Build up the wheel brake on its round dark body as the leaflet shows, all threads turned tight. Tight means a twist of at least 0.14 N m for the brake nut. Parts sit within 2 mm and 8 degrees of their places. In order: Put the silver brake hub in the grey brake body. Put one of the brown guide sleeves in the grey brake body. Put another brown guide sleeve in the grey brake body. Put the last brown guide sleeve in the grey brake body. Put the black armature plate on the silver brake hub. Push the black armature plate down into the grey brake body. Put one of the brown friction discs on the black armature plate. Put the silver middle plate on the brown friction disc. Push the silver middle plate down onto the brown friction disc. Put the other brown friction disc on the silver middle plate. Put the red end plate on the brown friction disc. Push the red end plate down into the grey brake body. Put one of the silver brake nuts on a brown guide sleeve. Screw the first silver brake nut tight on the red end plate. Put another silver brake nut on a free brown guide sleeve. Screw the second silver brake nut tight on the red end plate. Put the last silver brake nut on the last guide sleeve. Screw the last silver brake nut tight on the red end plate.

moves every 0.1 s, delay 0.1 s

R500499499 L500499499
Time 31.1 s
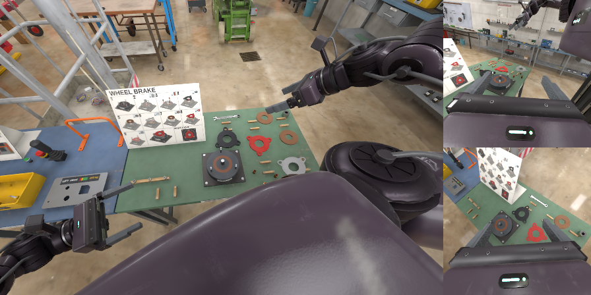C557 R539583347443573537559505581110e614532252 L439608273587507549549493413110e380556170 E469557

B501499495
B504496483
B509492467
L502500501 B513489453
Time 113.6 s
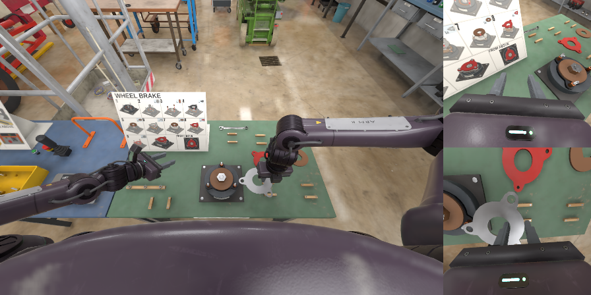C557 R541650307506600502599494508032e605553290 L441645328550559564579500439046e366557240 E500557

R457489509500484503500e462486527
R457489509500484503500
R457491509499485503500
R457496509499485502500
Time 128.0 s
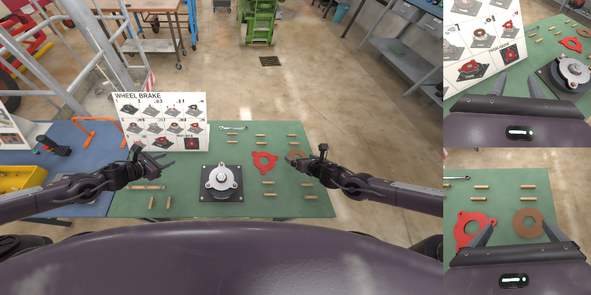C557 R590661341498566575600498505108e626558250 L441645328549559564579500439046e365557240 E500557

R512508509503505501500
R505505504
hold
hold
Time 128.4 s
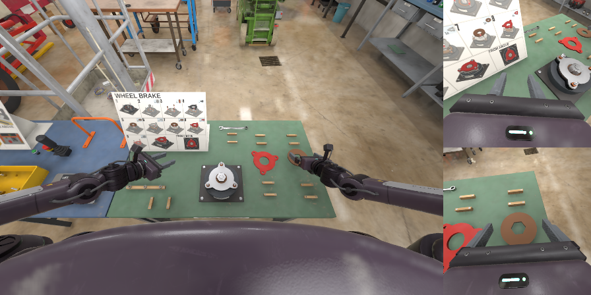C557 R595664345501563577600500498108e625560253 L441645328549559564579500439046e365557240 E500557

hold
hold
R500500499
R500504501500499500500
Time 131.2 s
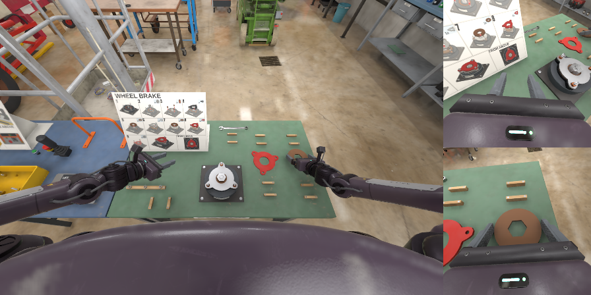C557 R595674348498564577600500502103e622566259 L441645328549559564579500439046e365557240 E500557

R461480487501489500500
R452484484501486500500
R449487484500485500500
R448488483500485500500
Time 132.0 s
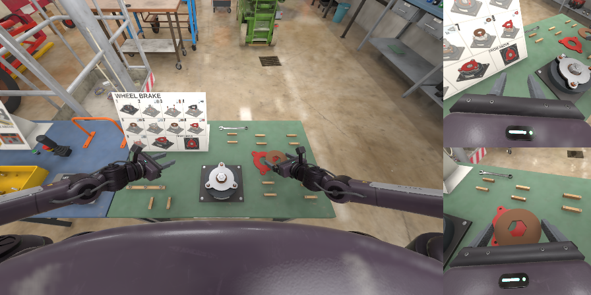C557 R557660336470564571592499539103e624562256 L441645328549559564579500439046e365557240 E500557

R449489481500484500500
R448488481500484500500
R449488481500485500500
R449489481500485500500e490505522
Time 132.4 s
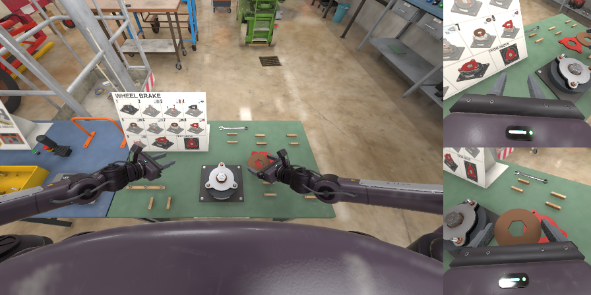C557 R531655327453564560579500562103e621565263 L441645328549559564579500439046e365557240 E500557

R449489481500485501500e488505525
R450490480500485501500e486506526
R451492480500485500500e483506528
R454497482500486500500
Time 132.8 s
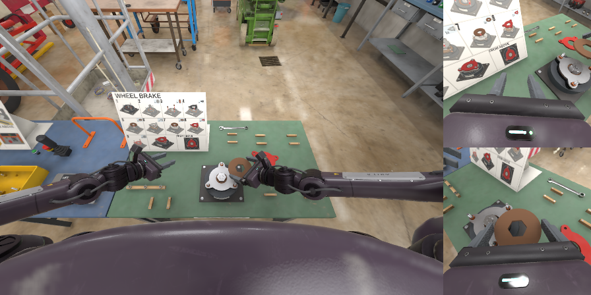C557 R512651320441564550565500576103e617567271 L441645328549559564579500439046e366557240 E500557

R461503484500488500500
R475509489500492500500
R489512494500496500500
R497508497
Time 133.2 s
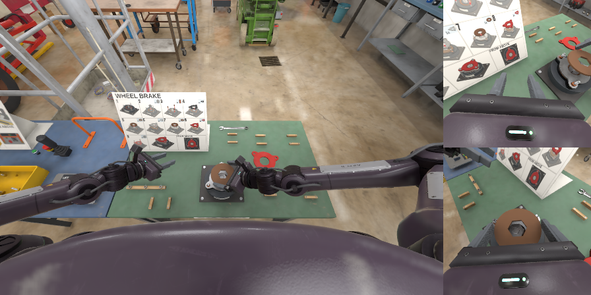C557 R495653313434564539550500586103e609571281 L441645328549559564579500439046e366557240 E500557

hold
hold
hold
R501501499499500501500
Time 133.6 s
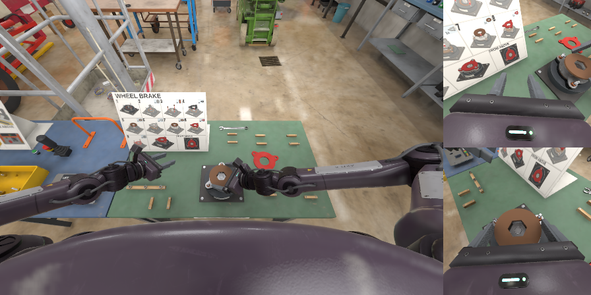C557 R494655313433564538549500587103e608573282 L441645328549559564579500439046e366557240 E500557

R502503499
R502507499499500500500
R501509499
R501505498
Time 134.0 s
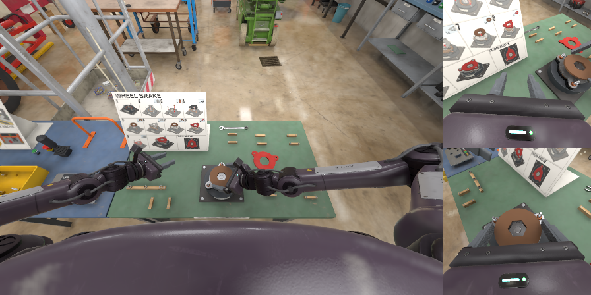C557 R495657313433564537549501587103e607573282 L441645328549559564579500439046e366557240 E500557

R501501499
hold
hold
R501504499
R501508499
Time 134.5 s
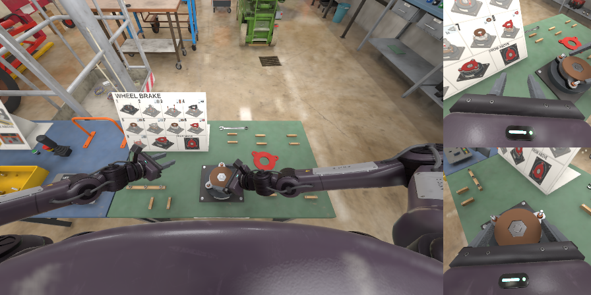C557 R494658313433565537549502587103e607574283 L441645328549559564579500439046e366557240 E500557

hold
R501501498
hold
hold
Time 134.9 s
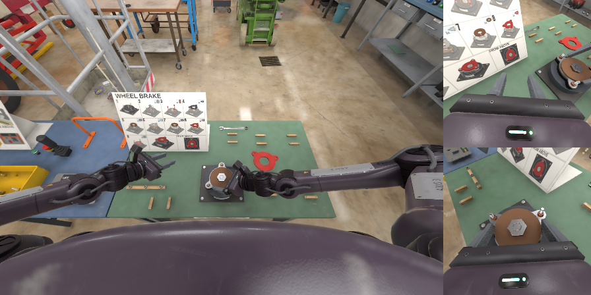C557 R494660313433564537549501587103e606575283 L441645328549559564579500439046e366557240 E500557

R501500499500500500510
hold
hold
hold
hold
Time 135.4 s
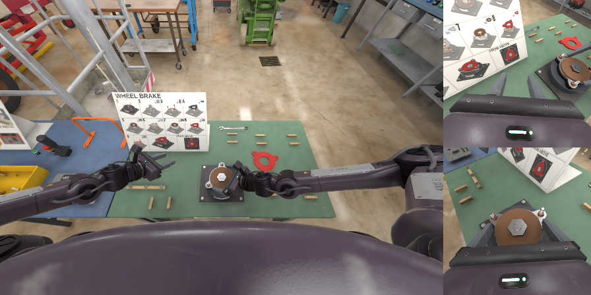C557 R495661313433564537549501587110e606575283 L441645328549559564579500439046e366557240 E500557

hold
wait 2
R505488498499501500500
R511478498497502499491
R519481504494506496500
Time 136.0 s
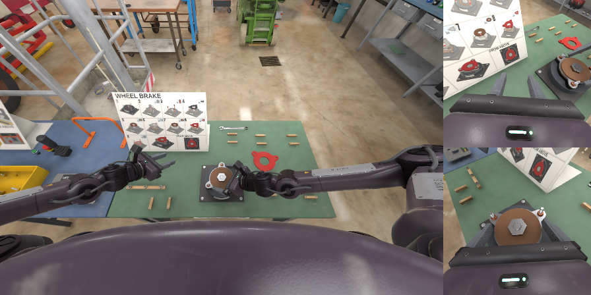C557 R495659313433565537550501587110e607574282 L441645328549559564579500439046e366557240 E500557

R525491510491509492483
R526498514490511491500
R525502515489512491484e498485509
R526504515488512491500
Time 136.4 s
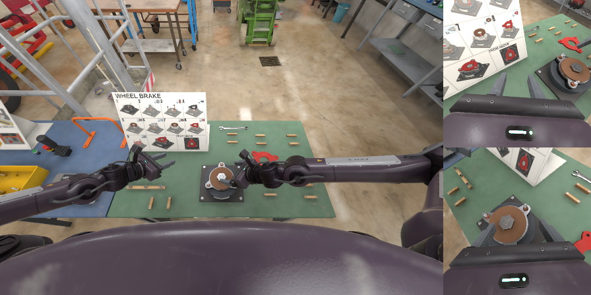C557 R505654317445575536560506580093e611567281 L441645328549559564579500439046e366557240 E500557

R526504515489511491492
R526505514489511491500
R525505513489511490492
R525505513489512490500
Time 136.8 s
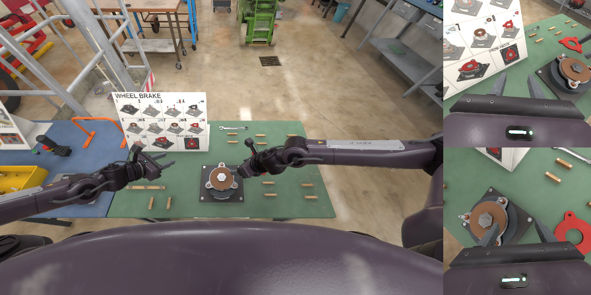C557 R516656324461587531574510566078e609562284 L441645328549559564579500439046e366557240 E500557

R525504514489512491492
R525506514488511491500
R525506513488511491492
R525507512489511491500
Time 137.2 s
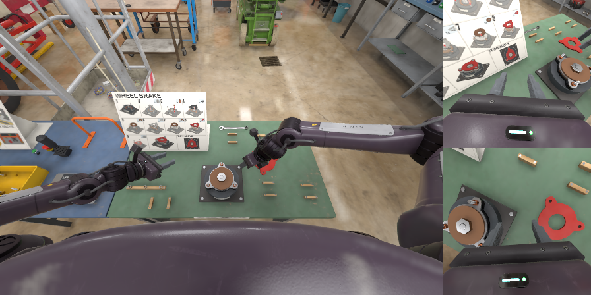C557 R527658330479596520586508550062e604560290 L441645328549559564579500439046e366557240 E500557

R525508512490511491494
R523511512490510491500
R520513510491509492500
R513514506494506495500
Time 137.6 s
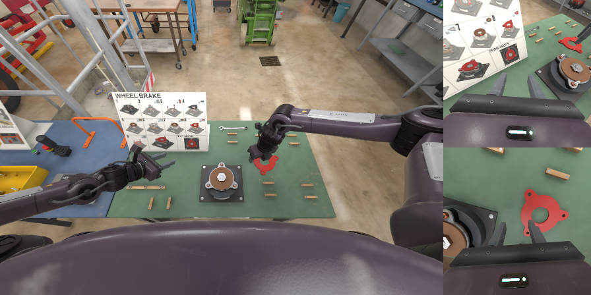C557 R537662336494600506594503534048e597560296 L441645328549559564579500439046e366556240 E500557

R508513502497504497500
R504508500
R502502499500500500497
R501500499501499500497
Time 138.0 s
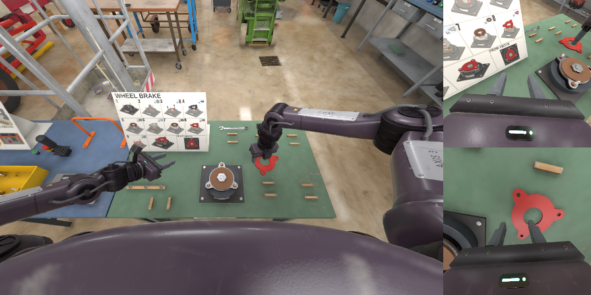C557 R541668338500600500596500528048e593563298 L441645328549559564579500439046e366556239 E500557

hold
R500499499500500500500
R500499499
hold
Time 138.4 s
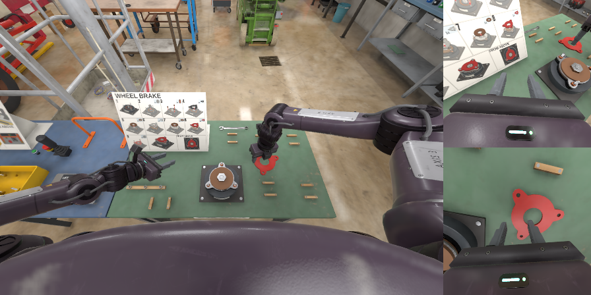C557 R541668338500600500596500528045e593563298 L441645328549559564579500439046e366556240 E500557

hold
R501510500e494503503
R501520501e492508503
R501522500e491511503
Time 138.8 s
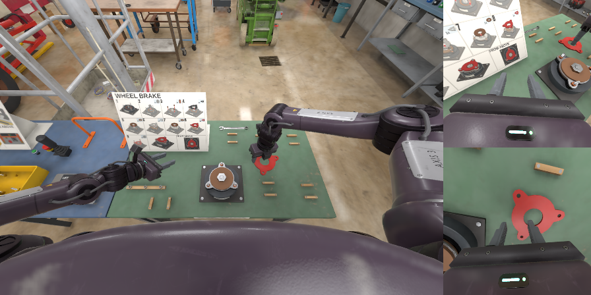C557 R541670338500600500596500528045e592563299 L441645328549559564579500439046e366556240 E500557

R501518499
R501510499 L501499499
hold
hold
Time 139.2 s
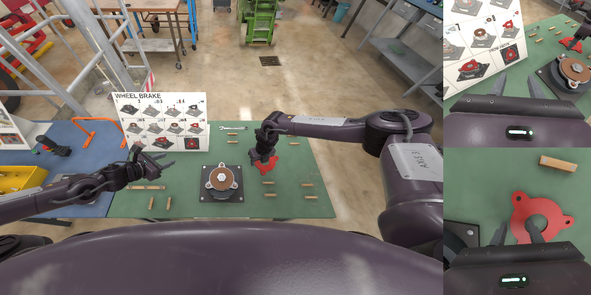C557 R541677338500600500596500528045e589567299 L441645328549559564579500439046e366556239 E500557

R501500499500500500460
R501500499500500500460
R501500499500500500460
hold
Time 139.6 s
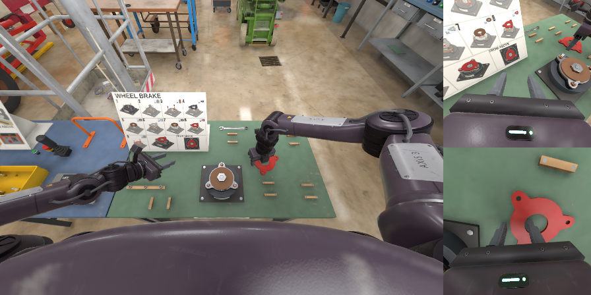C557 R541677338500600500596500528038e589567299 L441645328549559564579500439046e366557240 E500557

R500500499500500500467
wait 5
R500494499
R500487499
R498476498501498500500
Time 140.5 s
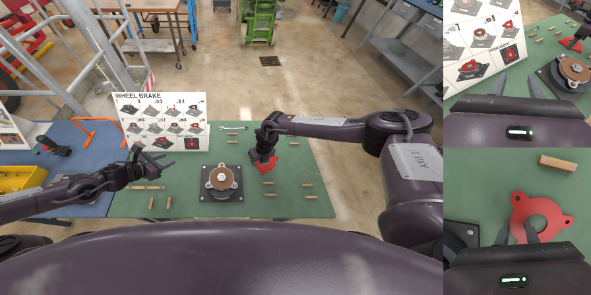C557 R541676338500600499596501528032e590566299 L441645328549559564579500439046e366556239 E500557

R494468492501494500500
R487470487500489500500
R482478482500484499500
R478484480500482499500
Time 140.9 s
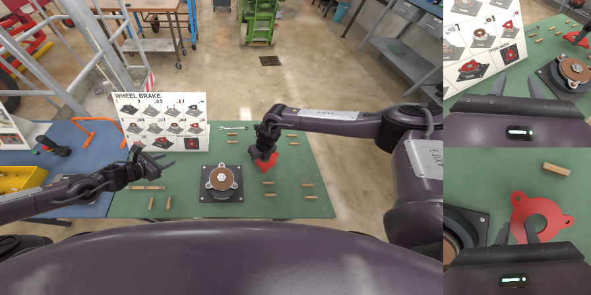C557 R537665335499600500592501540032e592560299 L441645328549559564579500439046e365556240 E500557

R478487481500482500500
R479488481500482500500
R479488480500482499500
R479488480500482499500
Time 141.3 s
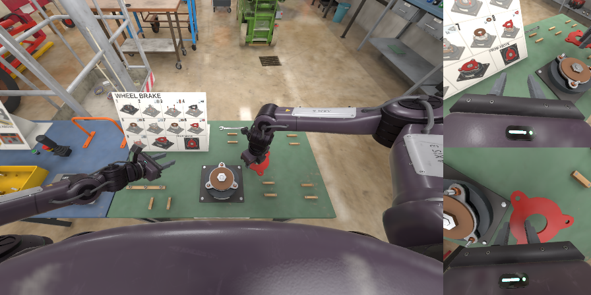C557 R528660327499600500579501561032e590558301 L441645328549559564579500439046e366556239 E500557

R479489480501482500500e485493508
R479489480501482500500e484493508
R479488480500482500500e483494508
R479488480500483500500e482494508
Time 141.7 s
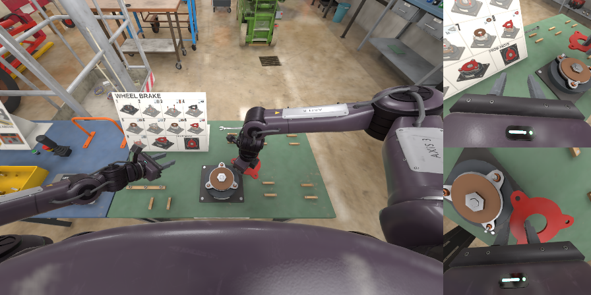C557 R517655318500600500556500583032e582555305 L441645328549559564579500439046e366557240 E500557

R479489481501483500500
R479489481501482500500
R479490480500482500500
R479492480500482500500
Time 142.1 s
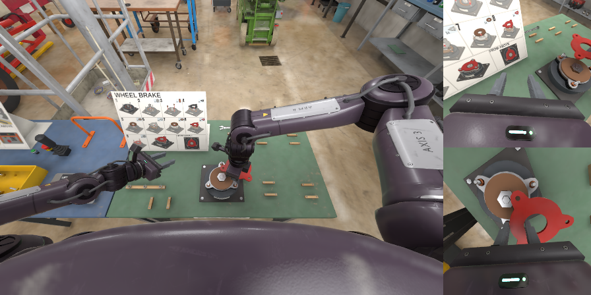C557 R508650309500600500532500595032e574552308 L441644328549559564579500439046e366556239 E500557

R480494481501482500500
R482497482501484500500
R484501484500487500500
R490506489500491500500
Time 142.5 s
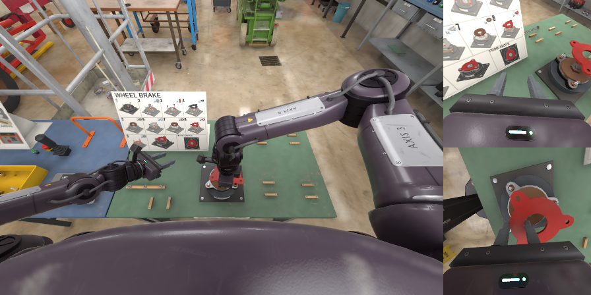C557 R500649302500600500509500600032e567552310 L441644328549559564579500439046e366556239 E500557

R495509494501495500500
R499506497
hold
R501499499
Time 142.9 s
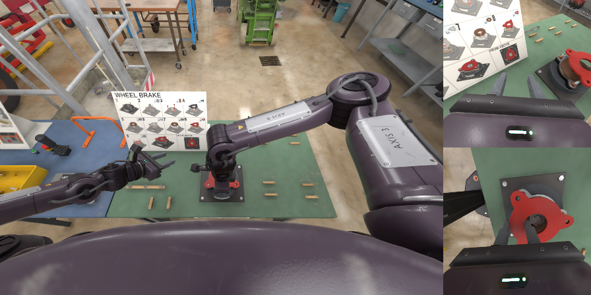C557 R497652299500600500500500600032e563554310 L441644328549559564579500439046e366556239 E500557

hold
hold
R500501499501500500500
R500505500
R501506500501500499500
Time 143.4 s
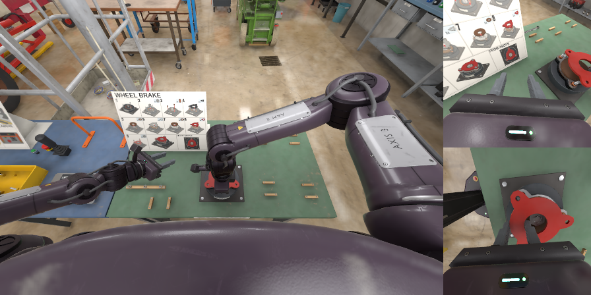C557 R496653299500600500500500600032e563554310 L441644328549559564579500439046e366556239 E500557

R501504499
R501501499
hold
hold
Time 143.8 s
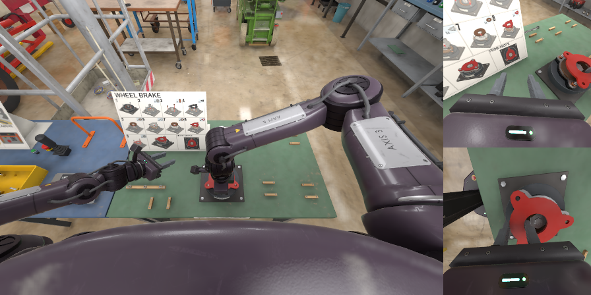C557 R496655300501600501500499600032e561555310 L441644328549559564579500439046e366556239 E500557

R501500499500500501513
hold
hold
hold
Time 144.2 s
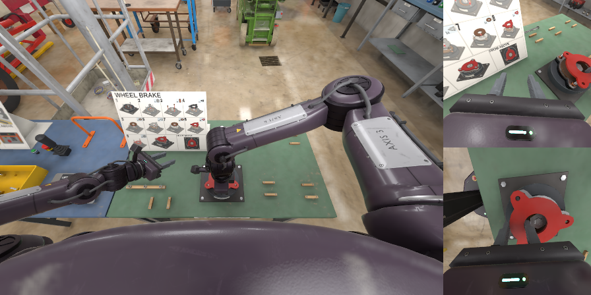C557 R496655300500600500500500600038e562556310 L441644328549559564579500439046e366556240 E500557

hold
hold
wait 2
R503489499501501500500 L510501492497503503500
R506481499501504501500 L520503484493505507500
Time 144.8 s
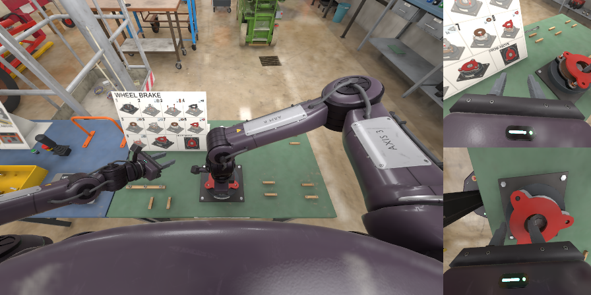C557 R496655300500600501500499600045e562556310 L441644327549560564579500439046e366556239 E500557

R513484498501509504500 L526504480491507510500
R519492497501513507500 L528505477490508511500
R521497498502515508500 L529504477490508512500
R522500497502516508500 L529505476490508512500e507516525
